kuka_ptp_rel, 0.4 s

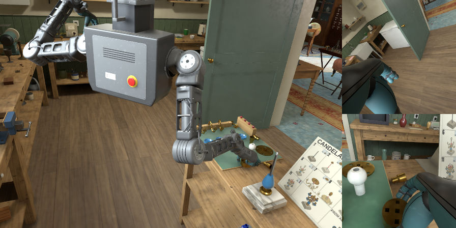R joints -35 13 21 107 -10 -44 87, 323 -514 30, 41 9 -91, 21 -98 0, 66, tips 15 6 124, 24 88 125, 6 88 125, -10 40 66. L joints -35 69 84 124 90 -102 13, 325 501 572, 0 0 -100, -100 0 0, 96, tips 15 12 123, 21 -106 124, 4 -106 125, -13 -107 122. Torso joints 563. Base. Camera -868 -587 861, 81 37 -46, 44 -90 6

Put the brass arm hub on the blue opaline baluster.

R: PTP_REL {A1 -0.22, A2 -0.25, A3 0.16, A4 -0.01, A5 -0.06, A6 0.76, A7 0.17}
R: GRIP(51.4)
R: SET_thumb({thumb_x 0.1, thumb_y 3.8, thumb_z 0.0})
R: SET_index({index_x 0.0, index_y -5.6, index_z 0.0})
R: SET_middle({middle_x 0.0, middle_y -5.5, middle_z 0.0})
